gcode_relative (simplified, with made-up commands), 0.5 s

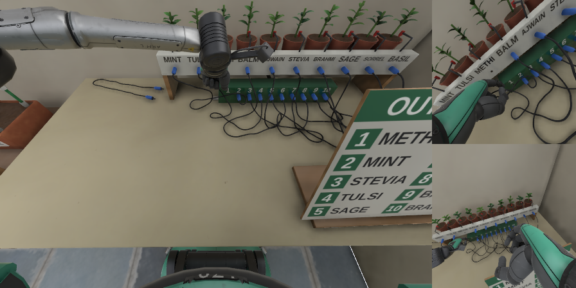R 365 -289 426, 21 61 -76, 83 -52 -20, 14, tips 17 26 106, 17 68 108, 6 43 74, -10 41 66, -22 39 60. L 576 -12 101, -1 0 -100, -100 0 1, 0, tips 33 -78 94, 29 -110 121, 5 -40 64, -10 -38 59, -22 -37 54. Base. Head 0 43. Camera 171 0 409, 57 0 -82, 0 -100 0

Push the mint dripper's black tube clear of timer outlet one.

T1 G91 G1 X0.0 Y0.0 Z0.0 A0.0 B0.0 C0.0 S14.4
T2 G91 G1 X8.2 Y-5.6 Z-19.3
